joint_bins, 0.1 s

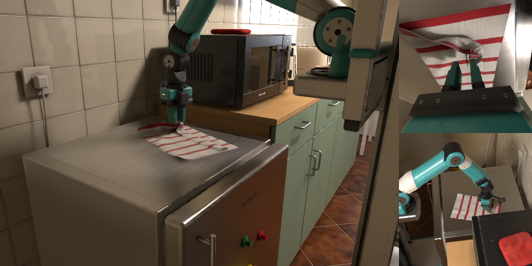R joints -7 54 102 1 24 23, 693 -42 58, 1 -1 -100, -26 -96 1, 21. Torso joints 784. Camera 41 748 339, 55 -78 -31, -82 -58 1

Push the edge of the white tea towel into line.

122 128 138 129 118 136 32 128
